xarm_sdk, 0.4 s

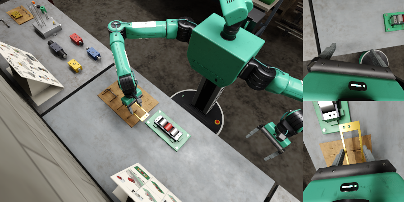R 576 -159 83, 1 25 -97, 100 0 1, 59. L 359 439 196, 49 -15 -86, -31 -95 -1, 110. Base. Camera 917 256 1084, -38 -33 -86, -69 72 2
right.set_servo_cartesian([575.8, -159.4, 83.0, 179.7, -14.7, 90.1])
right.set_gripper_position(458)
left.set_servo_cartesian([359.2, 438.8, 195.5, -179.6, -30.6, -18.2])
left.set_gripper_position(850)
base.move(0.0, 0.0, 0.0)

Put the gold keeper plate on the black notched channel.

right.set_servo_cartesian([548.8, -67.7, 84.5, 179.7, -14.9, 90.2])
right.set_gripper_position(381)
left.set_servo_cartesian([359.1, 439.0, 195.6, -179.7, -30.7, -18.1])
